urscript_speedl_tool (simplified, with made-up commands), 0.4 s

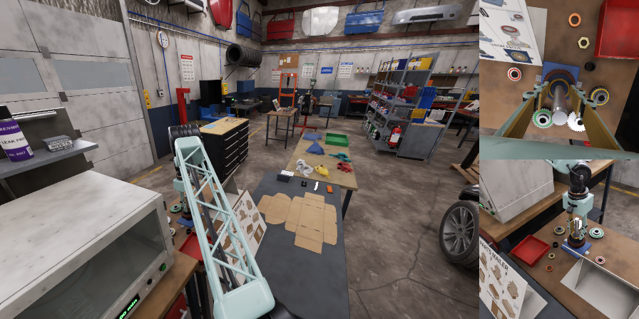R -372 863 1034, 0 100 0, -39 0 -92, 56. Camera 989, 0 43 90, 100 0 0

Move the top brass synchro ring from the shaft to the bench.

speedl(in_tool([0.000, 0.001, -0.129, 0.00, 0.00, 0.00]), a=5)
rq_move(192)
